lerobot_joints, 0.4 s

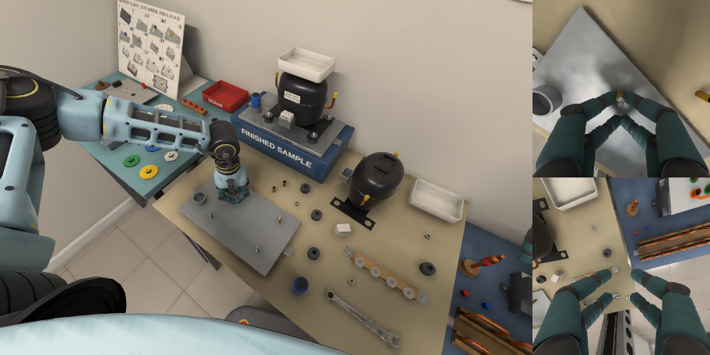R joints 68 104 -54 130 -76 98 -24, 315 -389 1035, 0 1 -100, -62 -79 -1, 24, tips 19 -20 131, 19 20 131, -19 20 131, -19 -20 131. L joints 100 44 -125 108 -91 62 -5, 434 183 832, 0 0 -100, 38 -92 0, 6, tips 19 10 131, 19 -12 131, -19 -7 131, -19 5 131. Torso joints 688. Base. Camera 125 15 1379, 58 13 -80, 22 -97 0
{"right_j1.pos": 68.3, "right_j2.pos": 104.1, "right_j3.pos": -54.1, "right_j4.pos": 129.9, "right_j5.pos": -76.3, "right_j6.pos": 97.5, "right_j7.pos": -23.6, "right_grip.pos": 21, "right_thumb_x.pos": 18.6, "right_thumb_y.pos": -19.9, "right_thumb_z.pos": 130.9, "right_index_x.pos": 18.6, "right_index_y.pos": 20.3, "right_index_z.pos": 130.8, "right_middle_x.pos": -18.6, "right_middle_y.pos": 20.0, "right_middle_z.pos": 130.8, "right_ring_x.pos": -18.6, "right_ring_y.pos": -20.0, "right_ring_z.pos": 131.3, "left_j1.pos": 100.1, "left_j2.pos": 43.6, "left_j3.pos": -124.6, "left_j4.pos": 108.2, "left_j5.pos": -91.5, "left_j6.pos": 61.5, "left_j7.pos": -4.9, "left_grip.pos": 5, "left_thumb_x.pos": 18.6, "left_thumb_y.pos": 9.5, "left_thumb_z.pos": 130.6, "left_index_x.pos": 18.6, "left_index_y.pos": -12.3, "left_index_z.pos": 130.7, "left_middle_x.pos": -18.6, "left_middle_y.pos": -6.5, "left_middle_z.pos": 131.1, "left_ring_x.pos": -18.6, "left_ring_y.pos": 5.0, "left_ring_z.pos": 131.1, "t1.pos": 688.0, "forward.pos": 0.0, "left.pos": 0.0, "turn_left.pos": 0.0}

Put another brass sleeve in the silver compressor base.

{"right_j1.pos": 68.3, "right_j2.pos": 104.1, "right_j3.pos": -54.1, "right_j4.pos": 129.9, "right_j5.pos": -76.3, "right_j6.pos": 97.6, "right_j7.pos": -23.6, "right_grip.pos": 21, "right_thumb_x.pos": 18.5, "right_thumb_y.pos": -19.6, "right_thumb_z.pos": 130.8, "right_index_x.pos": 18.6, "right_index_y.pos": 20.9, "right_index_z.pos": 131.0, "right_middle_x.pos": -18.6, "right_middle_y.pos": 19.9, "right_middle_z.pos": 130.8, "right_ring_x.pos": -18.6, "right_ring_y.pos": -19.7, "right_ring_z.pos": 131.4, "left_j1.pos": 100.3, "left_j2.pos": 43.8, "left_j3.pos": -124.5, "left_j4.pos": 108.4, "left_j5.pos": -91.4, "left_j6.pos": 61.7, "left_j7.pos": -4.9, "left_grip.pos": 10, "left_thumb_x.pos": 18.6, "left_thumb_y.pos": 13.1, "left_thumb_z.pos": 130.7, "left_index_x.pos": 18.6, "left_index_y.pos": -15.5, "left_index_z.pos": 130.6, "left_middle_x.pos": -18.6, "left_middle_y.pos": -9.9, "left_middle_z.pos": 131.2, "left_ring_x.pos": -18.6, "left_ring_y.pos": 8.2, "left_ring_z.pos": 131.2, "t1.pos": 687.9, "forward.pos": 0.0, "left.pos": 0.0, "turn_left.pos": 0.0}
